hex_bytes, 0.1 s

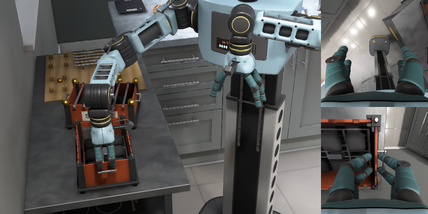R -195 858 1126, 1 100 -4, 18 -4 -98, 12, tips 19 -13 131, 19 15 131, -19 14 131, -19 -12 131. L 191 664 1157, 0 100 0, -87 0 49, 112, tips 19 66 131, 19 -66 131, -19 -66 131, -19 66 131. Base. Camera 960, -2 51 86, 100 4 0

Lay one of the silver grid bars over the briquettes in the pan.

8017FB7F8800800800DE08008008008007F27FF8007F27FF800800800800800800800800800000800800800800800800800800800800800800800800800
